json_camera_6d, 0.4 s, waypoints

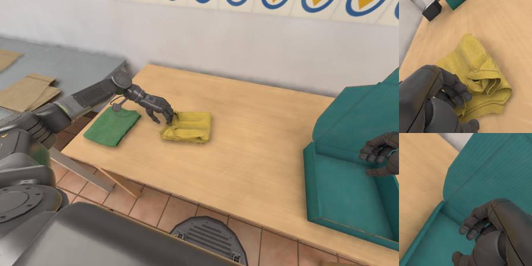R 420 76 386, 2 60 80, 32 -76 56, 26, tips 15 26 124, 21 68 125, 4 67 126, -13 67 122, -28 70 109. L -164 -52 697, 14 60 79, -98 -2 19, 29, tips 15 -25 124, 21 -69 125, 4 -69 125, -12 -70 122, -27 -72 109. Base. Head 18 51. Camera 565, -1 -59 -80
{"right": {"position": [0.420, 0.076, 0.386], "rotation": [-0.949, -0.243, 0.202, 0.315, -0.764, 0.563], "gripper": 0.026, "thumb": [0.015, 0.026, 0.124], "index": [0.021, 0.068, 0.125], "middle": [0.004, 0.067, 0.126], "ring": [-0.013, 0.067, 0.122], "little": [-0.028, 0.070, 0.109]}, "left": {"position": [-0.164, -0.052, 0.697], "rotation": [-0.127, 0.798, -0.588, -0.982, -0.016, 0.190], "gripper": 0.029, "thumb": [0.015, -0.025, 0.124], "index": [0.021, -0.069, 0.125], "middle": [0.004, -0.069, 0.125], "ring": [-0.012, -0.070, 0.122], "little": [-0.027, -0.072, 0.109]}, "base": [0.000, 0.000, 0.000], "head": [0.322, 0.888]}

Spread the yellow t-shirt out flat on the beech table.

{"right": {"position": [0.421, 0.076, 0.386], "rotation": [-0.949, -0.243, 0.202, 0.315, -0.764, 0.563], "gripper": 0.026, "thumb": [0.015, 0.025, 0.124], "index": [0.021, 0.068, 0.125], "middle": [0.004, 0.068, 0.126], "ring": [-0.013, 0.067, 0.122], "little": [-0.028, 0.069, 0.109]}, "left": {"position": [-0.183, -0.060, 0.690], "rotation": [-0.126, 0.798, -0.590, -0.990, -0.064, 0.125], "gripper": 0.029, "thumb": [0.015, -0.025, 0.124], "index": [0.021, -0.069, 0.125], "middle": [0.004, -0.069, 0.125], "ring": [-0.012, -0.070, 0.122], "little": [-0.027, -0.072, 0.109]}, "base": [0.000, 0.000, 0.000], "head": [0.322, 0.888]}
